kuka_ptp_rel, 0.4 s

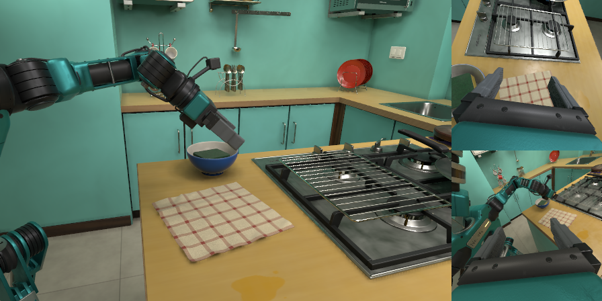R joints 74 32 -26 96 -50 89 -26, 380 -75 1280, -29 90 -32, 96 28 -8, 94. L joints 116 80 -108 129 -130 88 85, 451 411 1069, 60 45 -67, 60 -80 1, 94. Torso joints 198. Camera 742 -168 1272, -44 83 -35, 88 47 2

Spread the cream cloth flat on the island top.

END
